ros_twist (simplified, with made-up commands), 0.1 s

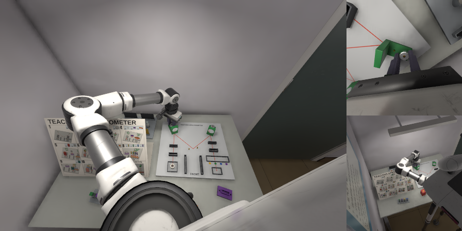R 698 -181 42, 0 0 -100, 82 57 0, 23. Base. Head -20 48. Camera 244 -27 655, 63 -23 -74, -34 -94 0

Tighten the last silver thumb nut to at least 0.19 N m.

twist: {linear: {x: 0.000, y: 0.000, z: 0.000}, angular: {x: 0.00, y: 0.00, z: 0.00}}
gripper: {position: 0.038}
cmd_vel: {linear: {x: 0.000, y: 0.000}, angular: {z: 0.00}}
head: {pan: 0.00, tilt: 0.00}
